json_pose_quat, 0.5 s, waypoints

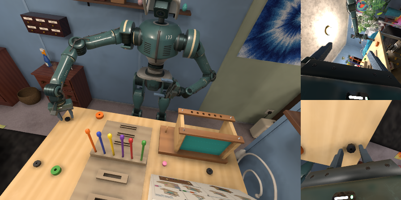R 536 -475 30, 1 0 -100, 53 -85 1, 48. L 314 51 185, 27 -93 26, 7 -25 -96, 110. Base. Camera 1002 33 719, -72 -3 -69, -13 99 9
{"right": {"position": [0.536, -0.475, 0.030], "rotation": [0.003, 0.962, 0.273, 0.004], "gripper": 0.048}, "left": {"position": [0.314, 0.051, 0.185], "rotation": [0.109, -0.088, 0.600, -0.787], "gripper": 0.110}, "base": [0.000, 0.000, 0.000]}

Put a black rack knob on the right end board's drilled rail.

{"right": {"position": [0.535, -0.474, 0.015], "rotation": [0.003, 0.962, 0.273, 0.006]}}
